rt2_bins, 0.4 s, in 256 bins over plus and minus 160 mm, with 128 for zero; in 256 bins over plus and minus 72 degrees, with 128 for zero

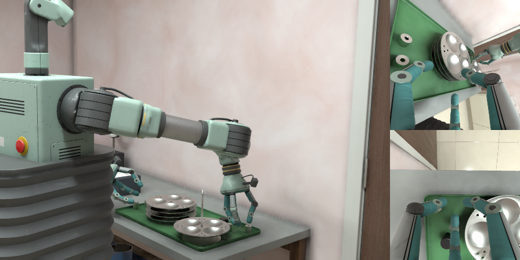R 544 -329 56, -6 -29 -96, -75 64 -15, 36, tips 0 -26 147, 23 13 146, -22 13 146. L 473 62 100, 50 -76 -43, 23 -36 90, 72, tips 0 22 147, 47 -27 146, -47 -28 147. Base. Camera -832 -1182 594, 79 60 -15, 61 -79 2

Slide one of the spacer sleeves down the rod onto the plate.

0 130 133 137 130 130 133 189 128 128 128 128 128 128 128 128 128 128 128 128 128 128 128 126 128 128 128 128 128 128 128 128 128 128 128 128
